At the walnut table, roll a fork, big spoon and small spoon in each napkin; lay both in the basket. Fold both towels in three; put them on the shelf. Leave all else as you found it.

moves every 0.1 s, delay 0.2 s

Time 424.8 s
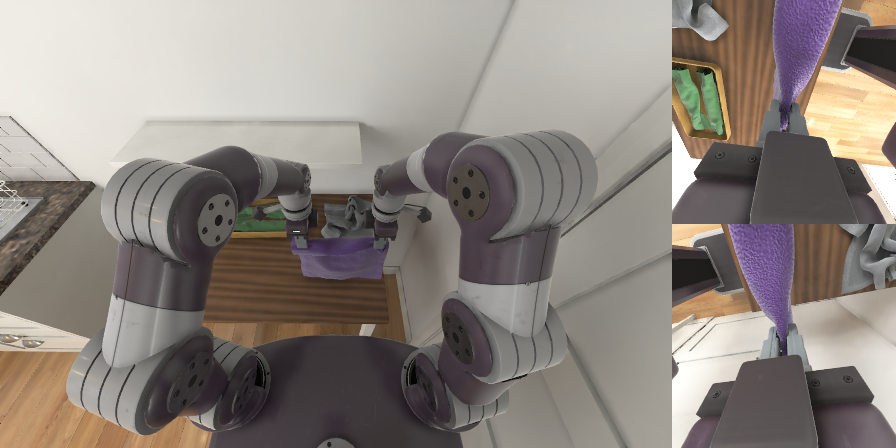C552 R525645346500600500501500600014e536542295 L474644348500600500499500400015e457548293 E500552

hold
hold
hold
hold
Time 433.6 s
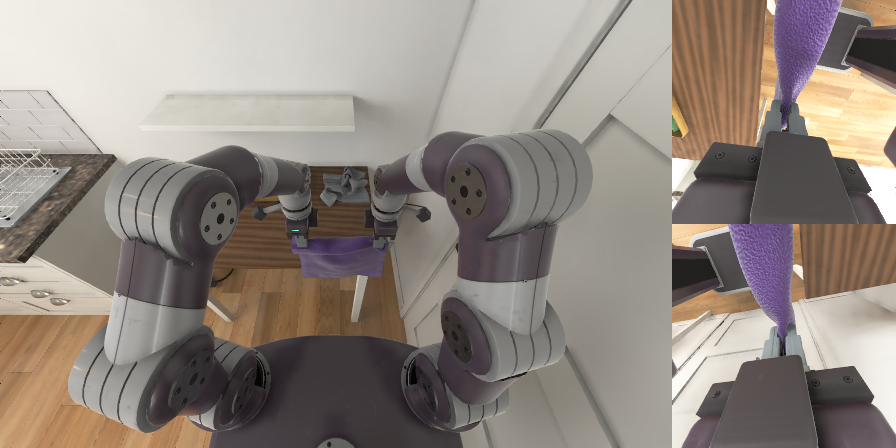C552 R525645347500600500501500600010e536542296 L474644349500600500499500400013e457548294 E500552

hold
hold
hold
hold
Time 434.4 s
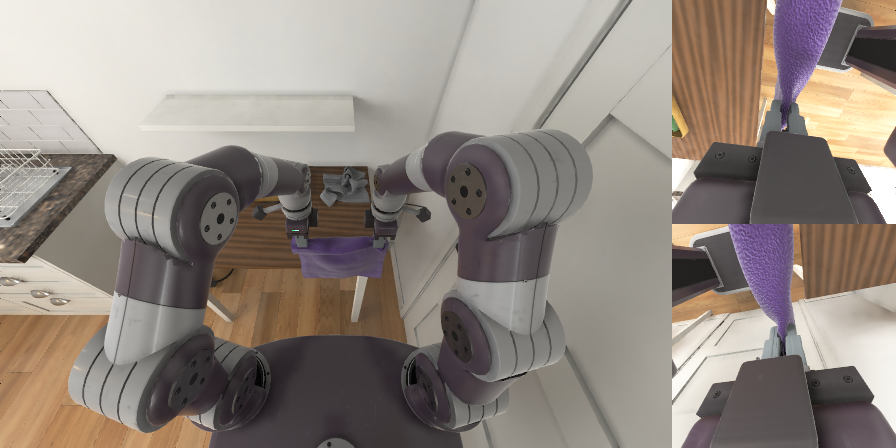C552 R525645347500600500501500600010e536542296 L474644349500600500499500400013e457548294 E500552

R500500502501500500500 L499500502501500500500
R499500506503500501500 L499500506503500499500
R498500511504500501500 L498501511504500499500
R498501515506500501500 L497501514506500499500
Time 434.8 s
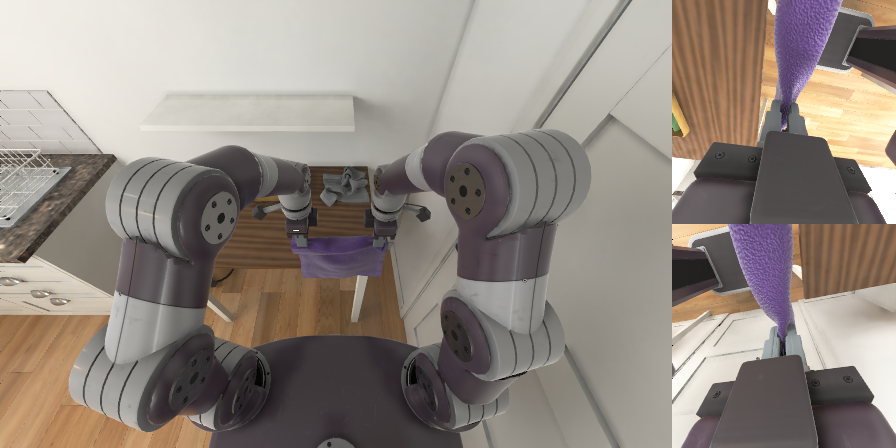C552 R525646348500600501501499600010e536542296 L474644350500600501499501400013e457548294 E500552

R497501518507500501500 L496501518508500499500
R497501520508499502500 L495501521508500498500
R497501521509499502500 L495501521508500498500
R497502521509500502500 L496502521509500499500
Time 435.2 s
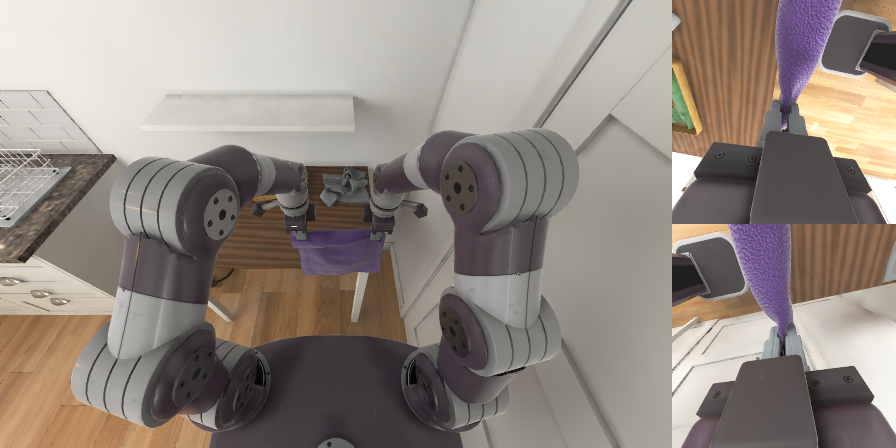C552 R524647355498600510501490600010e536543298 L472645357502599510499510401013e457549296 E500552

R498503521509500502500 L497503521509500499500
R498504521509500501500 L497504520509500498500
R499506519508500501500 L498506519508500498500
R499508518507500501500 L499509519508501499500
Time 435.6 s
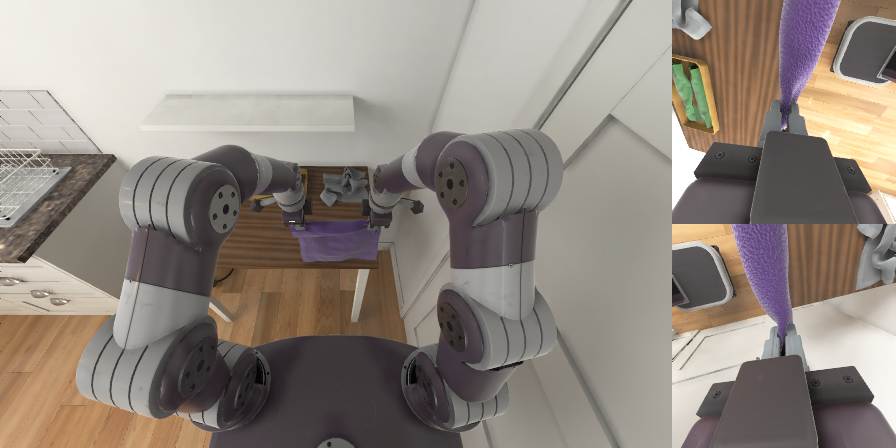C552 R523648365495597522500478597010e536545301 L470647367505597522500522402013e456551298 E500552

R500510518507500501500 L500511518507500499500
R501511517507499501500 L500511517507500499500
R501512516507499501500 L500513515506500500500
R500513515506500501500 L501513514506500500500
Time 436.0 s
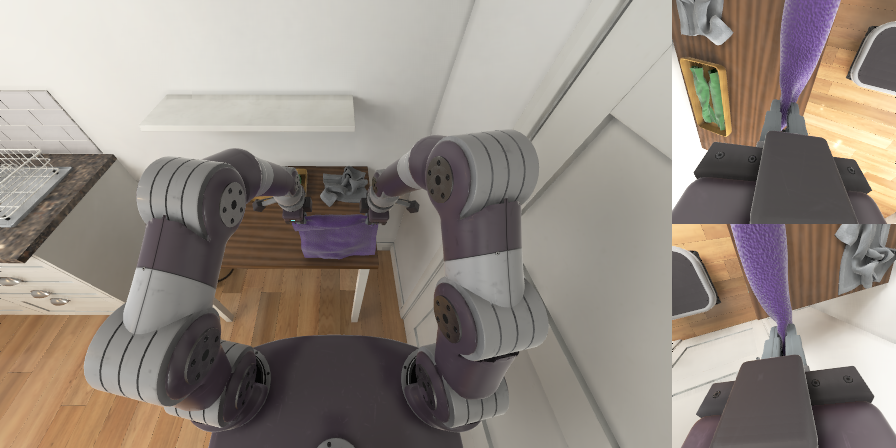C552 R523653375494594533500467594010e535549307 L470652377507594533500534406013e456555304 E500552

R500514514506500500500 L501514514506501499500
R500514514506500500500 L500515514506501499500
R499514514506500501500 L500514514506500499500
R500514514505500501500 L500514514505500500500
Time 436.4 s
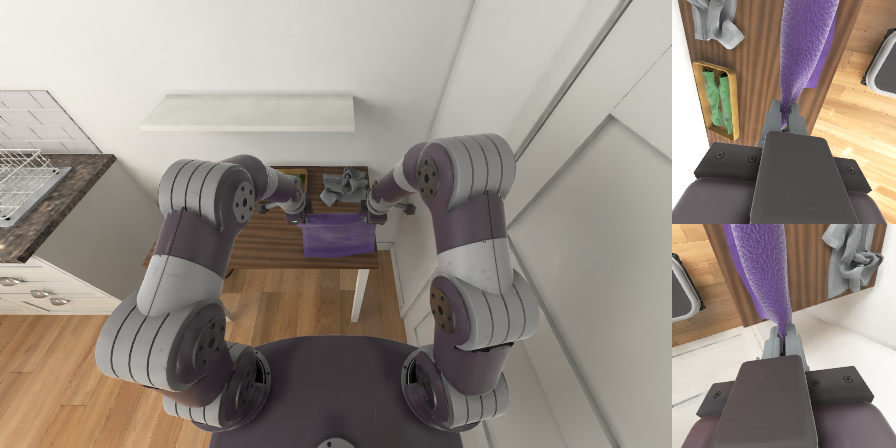C552 R523659381493591540500460592010e535553312 L470658383508591540499540408013e457559308 E500552

R501514514505500500500 L500514514505500500500
R501514514506500500500 L500514514505500499500
R500514514506500500500 L500514514506500499500
R500513514506500500500 L500514513506500500500
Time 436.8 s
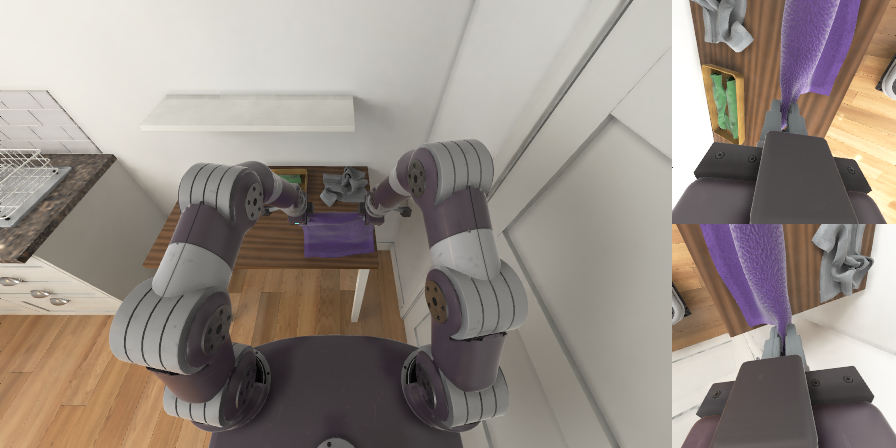C552 R523666387492588546501453588010e534559318 L470664390508588547499547412013e457564313 E500552

R500513514506500500500 L500514513506500500500
R500514513506500500500 L500514514506500500500
R500514513507499501505 L499514514506500500500
R501514514507499501500 L500514513507500500500e500517511
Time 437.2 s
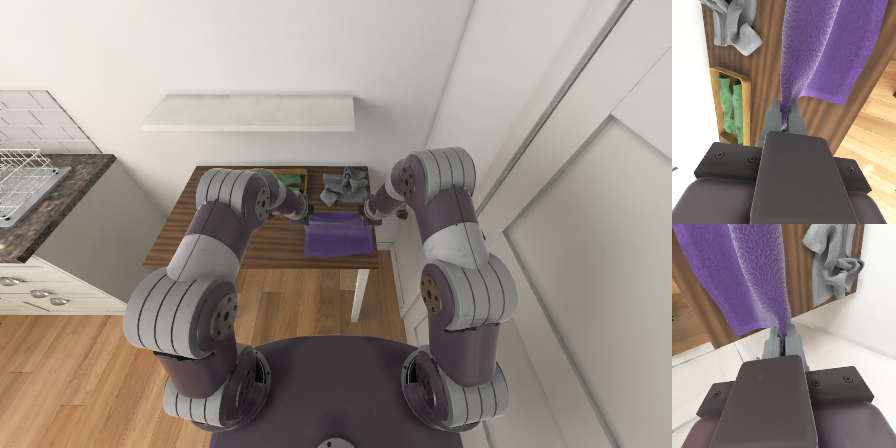C552 R523672394492584554501446584010e534565323 L470671396509584554500554416013e458571318 E500552

R500514514506500500500 L500514513507500500500e501516513
R500514513506500500500 L500514514506500500500
R500513512506500501500 L500513512505500499500
R500511510505500501500 L500510510505501499500
